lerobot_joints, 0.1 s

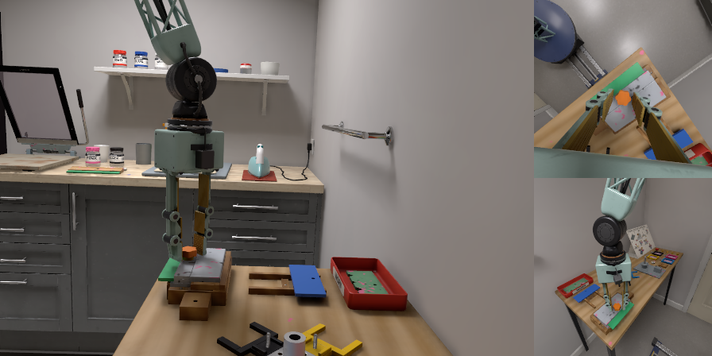R joints -24 47 109 0 24 70, 704 300 86, 0 0 -100, 72 70 0, 48. Torso joints 243. Base. Camera 834 -568 368, 3 99 -15, 100 -3 4
{"j1.pos": -24.0, "j2.pos": 46.7, "j3.pos": 109.1, "j4.pos": -0.2, "j5.pos": 24.2, "j6.pos": 69.9, "grip.pos": 27, "t1.pos": 243.2, "forward.pos": 0.0, "left.pos": 0.0, "turn_left.pos": 0.0}

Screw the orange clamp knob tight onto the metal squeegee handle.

{"j1.pos": -24.0, "j2.pos": 46.7, "j3.pos": 109.1, "j4.pos": -0.2, "j5.pos": 24.2, "j6.pos": 49.9, "grip.pos": 28, "t1.pos": 243.2, "forward.pos": -0.1, "left.pos": 0.0, "turn_left.pos": 0.0}
